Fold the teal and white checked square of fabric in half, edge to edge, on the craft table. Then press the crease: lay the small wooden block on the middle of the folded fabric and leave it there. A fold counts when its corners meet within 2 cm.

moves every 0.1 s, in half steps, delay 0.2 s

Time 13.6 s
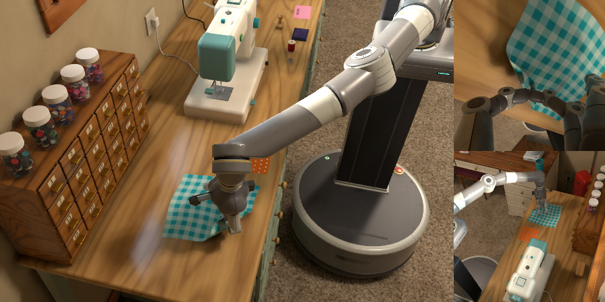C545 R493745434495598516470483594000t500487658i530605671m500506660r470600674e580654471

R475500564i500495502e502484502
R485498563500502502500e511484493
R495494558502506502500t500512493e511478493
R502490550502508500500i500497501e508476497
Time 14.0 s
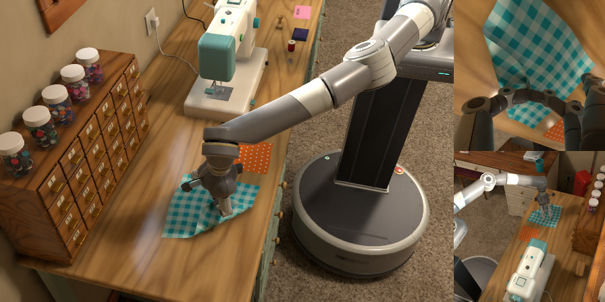C545 R486746449493598517461482590000t500488658i530600675m500506660r470595676e580650471

R504490545500510500500e510480495
R505490535500508500500
R506492527502506500500
R503496516
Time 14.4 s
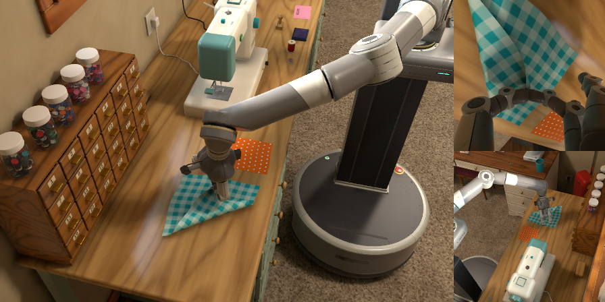C545 R486745460493598517466482592000t500488658i530596676m500506660r470595676e582645470

hold
hold
hold
hold
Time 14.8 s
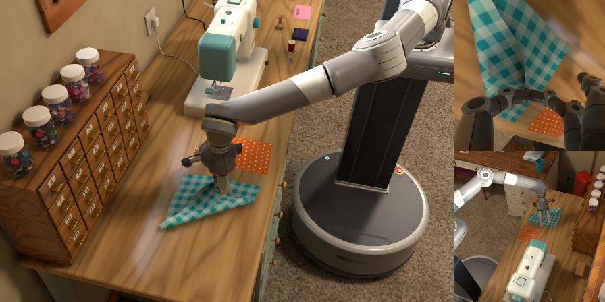C545 R487743464494598518469481593000t500488658i530595676m500506660r470595676e583643469

hold
hold
hold
R501498510500504500500
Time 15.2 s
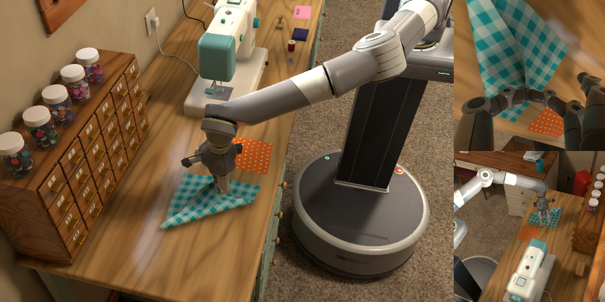C545 R487743464494598518469481593000t500488658i530595676m500506660r470595676e583643469

R504496522500506500500
R509490531500510500500
R517486534500514500500
R532482527500518500500
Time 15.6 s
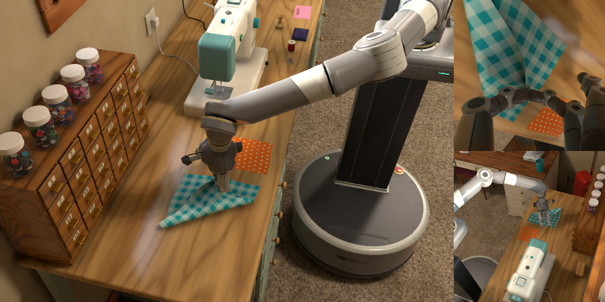C545 R487743466494598518471481594000t500488658i530595676m500506660r470595676e583642469

R547480516500520500500
R554484503500524498500
R555492495502526498500
R547504490502522498500
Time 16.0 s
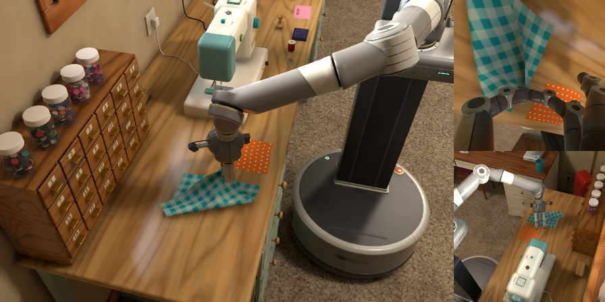C545 R494739472496598518484481597000t500488658i530595676m500506660r470595676e589636467

R539512485500518498500
R531514487500516500500
R523512492502512500500
R512506495502506498500
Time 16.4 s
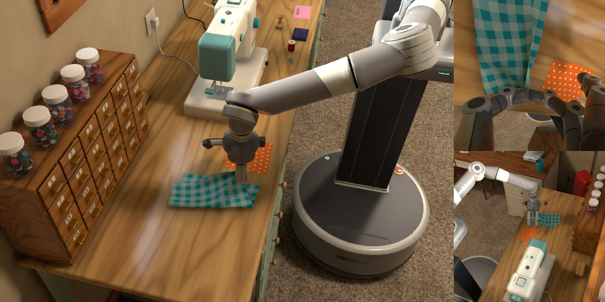C545 R505740470500598518500482598000t500488658i530595676m500506660r470595676e597635463

hold
hold
hold
hold
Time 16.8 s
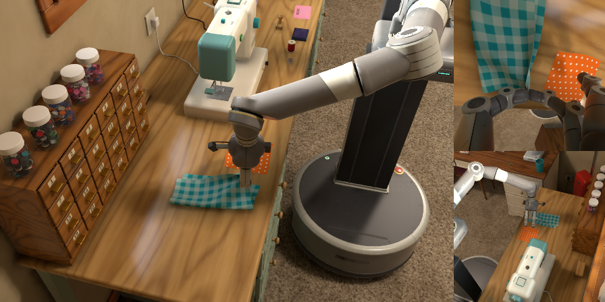C545 R508741469501598519506481598000t500488658i530595676m500506660r470595676e599636462

hold
hold
R506504497500506500500
R515510491500512500500
R521516490500516500500
